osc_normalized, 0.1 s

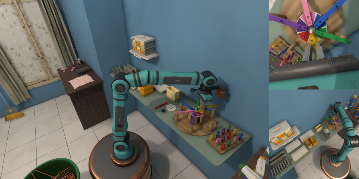R 694 97 990, -1 0 -100, -22 98 0, 13. Base. Camera 455 -783 1718, -22 81 -55, 98 19 -11

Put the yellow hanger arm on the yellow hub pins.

[0.000, -0.001, -0.009, 0.000, 0.000, 0.000, 1.00, 0.000, 0.000, 0.000]
